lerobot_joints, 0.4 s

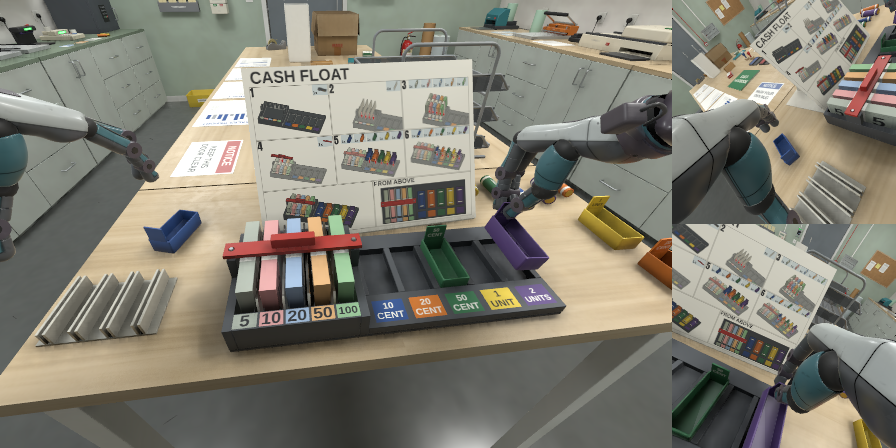R joints 143 86 -92 134 72 -66 55, 616 -331 101, 9 13 -99, 100 0 9, 0, tips 22 48 153, 30 66 154, 6 68 154. L joints 147 77 -89 130 91 -69 26, 602 262 153, 0 0 -100, -87 50 0, 119, tips 21 30 142, 30 -146 143, 6 -147 144. Torso joints 267. Base. Head -7 39. Camera 267 -10 367, 78 -9 -62, -12 -99 0
{"right_j1.pos": 142.6, "right_j2.pos": 86.0, "right_j3.pos": -92.2, "right_j4.pos": 134.2, "right_j5.pos": 71.8, "right_j6.pos": -66.4, "right_j7.pos": 55.1, "right_grip.pos": 0, "right_thumb_x.pos": 21.8, "right_thumb_y.pos": 48.1, "right_thumb_z.pos": 152.8, "right_index_x.pos": 30.5, "right_index_y.pos": 65.7, "right_index_z.pos": 154.1, "right_middle_x.pos": 5.8, "right_middle_y.pos": 67.6, "right_middle_z.pos": 154.0, "left_j1.pos": 147.4, "left_j2.pos": 76.6, "left_j3.pos": -89.1, "left_j4.pos": 129.5, "left_j5.pos": 91.3, "left_j6.pos": -69.4, "left_j7.pos": 26.3, "left_grip.pos": 100, "left_thumb_x.pos": 21.3, "left_thumb_y.pos": 29.7, "left_thumb_z.pos": 142.0, "left_index_x.pos": 29.8, "left_index_y.pos": -145.5, "left_index_z.pos": 142.7, "left_middle_x.pos": 6.1, "left_middle_y.pos": -146.6, "left_middle_z.pos": 144.0, "t1.pos": 267.1, "forward.pos": 0.0, "left.pos": 0.0, "turn_left.pos": 0.0, "pan.pos": -6.9, "tilt.pos": 38.6}

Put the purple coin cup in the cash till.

{"right_j1.pos": 141.0, "right_j2.pos": 85.3, "right_j3.pos": -92.8, "right_j4.pos": 134.5, "right_j5.pos": 69.2, "right_j6.pos": -67.5, "right_j7.pos": 57.9, "right_grip.pos": 0, "right_thumb_x.pos": 23.2, "right_thumb_y.pos": 63.2, "right_thumb_z.pos": 147.7, "right_index_x.pos": 29.6, "right_index_y.pos": 55.9, "right_index_z.pos": 150.1, "right_middle_x.pos": 6.4, "right_middle_y.pos": 62.9, "right_middle_z.pos": 151.8, "left_j1.pos": 147.4, "left_j2.pos": 76.6, "left_j3.pos": -89.1, "left_j4.pos": 129.6, "left_j5.pos": 91.3, "left_j6.pos": -69.5, "left_j7.pos": 26.3, "left_grip.pos": 100, "left_thumb_x.pos": 21.4, "left_thumb_y.pos": 29.8, "left_thumb_z.pos": 141.9, "left_index_x.pos": 29.9, "left_index_y.pos": -146.5, "left_index_z.pos": 142.8, "left_middle_x.pos": 6.1, "left_middle_y.pos": -146.6, "left_middle_z.pos": 144.0, "t1.pos": 267.1, "forward.pos": 0.0, "left.pos": 0.0, "turn_left.pos": 0.0, "pan.pos": -6.9, "tilt.pos": 38.6}
